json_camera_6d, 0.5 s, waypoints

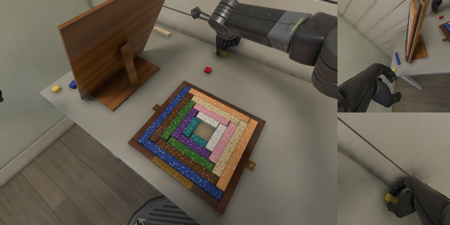R 214 -253 658, 6 49 87, 57 -73 37, 19, tips 15 29 124, 23 62 126, 6 64 125, -10 40 64, -21 40 58. L -380 -12 329, 2 54 84, -11 84 -54, 34, tips 15 -23 124, 24 -71 125, 6 -72 125, -10 -40 66, -22 -39 60. Base. Head 6 47. Camera 1239, -2 -54 -84
{"right": {"position": [0.214, -0.253, 0.658], "rotation": [-0.818, -0.477, 0.322, 0.573, -0.729, 0.373], "gripper": 0.019, "thumb": [0.015, 0.029, 0.124], "index": [0.023, 0.062, 0.126], "middle": [0.006, 0.064, 0.125], "ring": [-0.010, 0.040, 0.064], "little": [-0.021, 0.040, 0.058]}, "left": {"position": [-0.380, -0.012, 0.329], "rotation": [0.994, 0.080, -0.070, -0.105, 0.838, -0.535], "gripper": 0.034, "thumb": [0.015, -0.023, 0.124], "index": [0.024, -0.071, 0.125], "middle": [0.006, -0.072, 0.125], "ring": [-0.010, -0.040, 0.066], "little": [-0.022, -0.039, 0.060]}, "base": [0.000, 0.000, 0.000], "head": [0.106, 0.821]}

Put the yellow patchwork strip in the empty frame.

{"right": {"position": [0.197, -0.238, 0.592], "rotation": [-0.905, -0.349, 0.242, 0.423, -0.796, 0.433], "gripper": 0.004, "thumb": [0.016, 0.040, 0.121], "index": [0.022, 0.055, 0.124], "middle": [0.006, 0.058, 0.123], "ring": [-0.010, 0.040, 0.058], "little": [-0.020, 0.041, 0.054]}, "left": {"position": [-0.380, -0.012, 0.329], "rotation": [0.994, 0.080, -0.069, -0.105, 0.839, -0.534], "gripper": 0.034, "thumb": [0.016, -0.022, 0.124], "index": [0.024, -0.071, 0.125], "middle": [0.006, -0.072, 0.125], "ring": [-0.010, -0.040, 0.066], "little": [-0.021, -0.039, 0.060]}, "base": [0.000, 0.000, 0.000], "head": [0.107, 0.822]}
